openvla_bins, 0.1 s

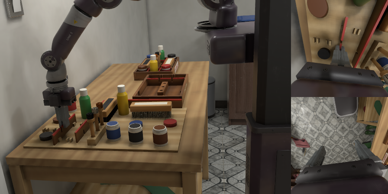R 583 -340 1212, 8 94 33, -99 4 11, 94. L -276 89 1127, 8 94 33, 98 0 -21, 4. Base. Camera 480, -8 -94 -33

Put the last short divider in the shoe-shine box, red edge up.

128 128 128 128 128 128 255 127 114 124 128 130 128 0 128 128 128
